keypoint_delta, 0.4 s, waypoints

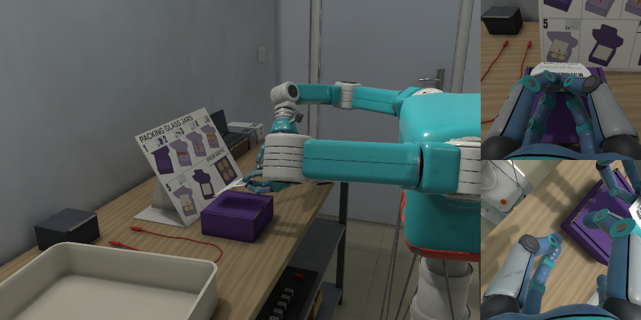R 116 417 1219, -7 82 -57, -94 14 32, 73, tips 0 -7 123, 39 0 123, 0 79 119, -9 0 124. L 7 435 1103, -89 26 38, 10 -69 72, 1, tips 0 7 123, 7 0 123, 0 -7 123, -8 0 123. Base. Camera 584, -1 32 95, 100 3 0

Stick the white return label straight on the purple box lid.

R504499500489498497501500502t500500499i500500500m500500500r502500499 L509504507499502496500496503t500495497i492500495m501507496r507502496 B500500500
